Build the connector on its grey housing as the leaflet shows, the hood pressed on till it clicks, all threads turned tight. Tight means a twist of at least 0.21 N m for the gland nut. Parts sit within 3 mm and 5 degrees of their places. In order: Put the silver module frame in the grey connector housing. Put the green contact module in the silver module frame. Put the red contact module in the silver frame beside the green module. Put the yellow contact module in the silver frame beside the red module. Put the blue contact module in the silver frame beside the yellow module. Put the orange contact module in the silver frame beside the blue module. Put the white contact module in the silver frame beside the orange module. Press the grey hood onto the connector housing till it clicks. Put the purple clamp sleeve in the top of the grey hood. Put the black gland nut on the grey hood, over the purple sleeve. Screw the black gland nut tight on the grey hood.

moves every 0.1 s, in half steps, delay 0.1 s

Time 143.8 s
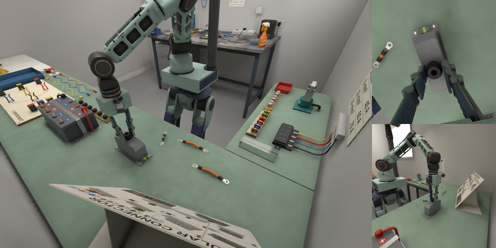C538 R435609380500600500420500440032e500500424

R500502497503604500500
R500500500500500500500
hold
hold
hold
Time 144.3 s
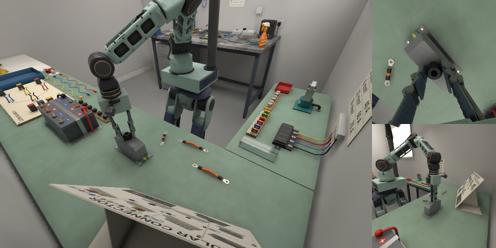C538 R435609380500600500410500455032e501500424

hold
R498500501500504500500
R498500501500518500500
R498500501500534500500
R500500500501540502500e515516491
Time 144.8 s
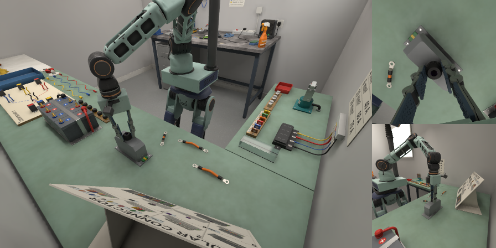C538 R435609380500600500406500467032e501501423

R500500500501540502500
R500500500500526500500
hold
hold
R500500500500502500521
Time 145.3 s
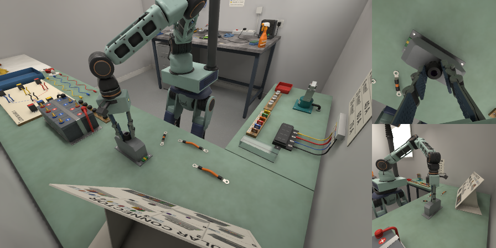C538 R435609380500600500401500484031e503503422

hold
hold
hold
hold
hold
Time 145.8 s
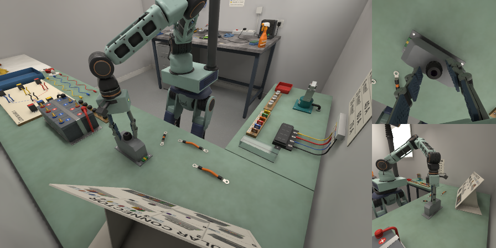C538 R435609380500600500401500485053e503503422

R500498500
R500482500
R501460502
R503436508
R507420515
R516424533e524458540
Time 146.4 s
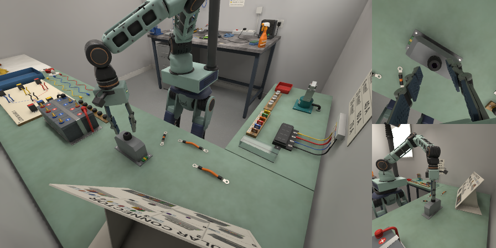C538 R437594382500600499401500485053e505496428

R523438548
R522456544
R516472533
R509488518
hold
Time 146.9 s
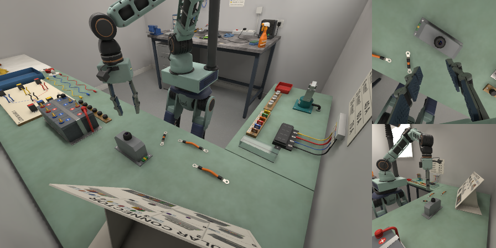C538 R441585391500600499401500485053e510488437

hold
hold
hold
hold
hold
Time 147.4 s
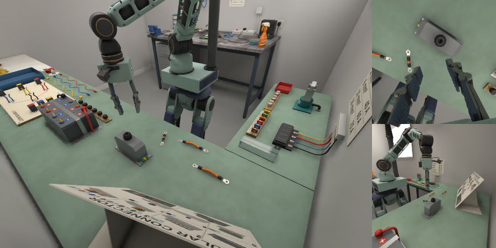C538 R441585391500600500401500485053e510488437

hold
hold
hold
hold
hold
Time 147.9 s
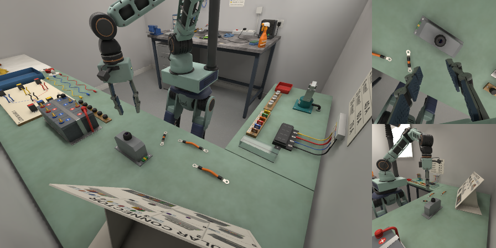C538 R441585391500600500401500485053e510488437

done
